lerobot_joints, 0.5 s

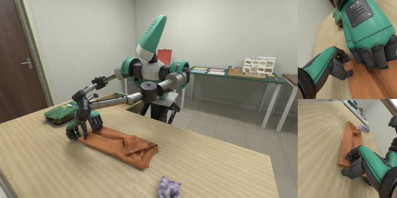R joints 61 54 -53 98 103 -67 -56, 506 -148 800, 1 12 -99, 8 99 12, 36, tips 15 21 124, 21 72 126, 4 72 125, -12 73 121, -28 75 109. L joints 91 -12 -79 27 97 -63 -49, 618 -142 800, -2 8 -100, -16 98 8, 36, tips 15 -21 124, 21 -72 125, 4 -72 125, -13 -73 122, -28 -75 110. Torso joints 173. Base. Camera 948 515 1286, -78 -50 -38, -53 84 -1
{"right_j1.pos": 60.9, "right_j2.pos": 53.8, "right_j3.pos": -53.2, "right_j4.pos": 97.6, "right_j5.pos": 102.8, "right_j6.pos": -66.9, "right_j7.pos": -56.2, "right_grip.pos": 38, "right_thumb_x.pos": 14.6, "right_thumb_y.pos": 20.8, "right_thumb_z.pos": 124.3, "right_index_x.pos": 20.8, "right_index_y.pos": 71.7, "right_index_z.pos": 125.8, "right_middle_x.pos": 3.8, "right_middle_y.pos": 72.3, "right_middle_z.pos": 125.4, "right_ring_x.pos": -12.4, "right_ring_y.pos": 72.8, "right_ring_z.pos": 121.4, "right_little_x.pos": -28.0, "right_little_y.pos": 75.4, "right_little_z.pos": 109.3, "left_j1.pos": 91.2, "left_j2.pos": -12.4, "left_j3.pos": -78.9, "left_j4.pos": 26.8, "left_j5.pos": 97.1, "left_j6.pos": -63.2, "left_j7.pos": -48.8, "left_grip.pos": 37, "left_thumb_x.pos": 14.8, "left_thumb_y.pos": -21.3, "left_thumb_z.pos": 124.0, "left_index_x.pos": 21.1, "left_index_y.pos": -72.4, "left_index_z.pos": 125.3, "left_middle_x.pos": 3.7, "left_middle_y.pos": -72.1, "left_middle_z.pos": 125.2, "left_ring_x.pos": -12.7, "left_ring_y.pos": -72.5, "left_ring_z.pos": 121.6, "left_little_x.pos": -28.1, "left_little_y.pos": -75.3, "left_little_z.pos": 109.6, "t1.pos": 172.7, "forward.pos": 0.0, "left.pos": 0.0, "turn_left.pos": 0.0}

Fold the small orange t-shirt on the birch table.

{"right_j1.pos": 60.5, "right_j2.pos": 53.5, "right_j3.pos": -53.3, "right_j4.pos": 97.1, "right_j5.pos": 102.5, "right_j6.pos": -66.5, "right_j7.pos": -56.6, "right_grip.pos": 34, "right_thumb_x.pos": 14.7, "right_thumb_y.pos": 23.3, "right_thumb_z.pos": 124.2, "right_index_x.pos": 20.8, "right_index_y.pos": 68.7, "right_index_z.pos": 124.8, "right_middle_x.pos": 3.8, "right_middle_y.pos": 69.3, "right_middle_z.pos": 125.4, "right_ring_x.pos": -12.4, "right_ring_y.pos": 70.8, "right_ring_z.pos": 121.4, "right_little_x.pos": -27.0, "right_little_y.pos": 72.4, "right_little_z.pos": 109.3, "left_j1.pos": 90.7, "left_j2.pos": -12.6, "left_j3.pos": -78.9, "left_j4.pos": 26.2, "left_j5.pos": 96.9, "left_j6.pos": -62.8, "left_j7.pos": -49.4, "left_grip.pos": 34, "left_thumb_x.pos": 14.7, "left_thumb_y.pos": -23.3, "left_thumb_z.pos": 124.0, "left_index_x.pos": 20.9, "left_index_y.pos": -70.3, "left_index_z.pos": 125.2, "left_middle_x.pos": 3.7, "left_middle_y.pos": -69.1, "left_middle_z.pos": 125.2, "left_ring_x.pos": -12.7, "left_ring_y.pos": -69.5, "left_ring_z.pos": 121.6, "left_little_x.pos": -27.0, "left_little_y.pos": -73.3, "left_little_z.pos": 109.6, "t1.pos": 172.5, "forward.pos": 0.2, "left.pos": 0.1, "turn_left.pos": 0.0}
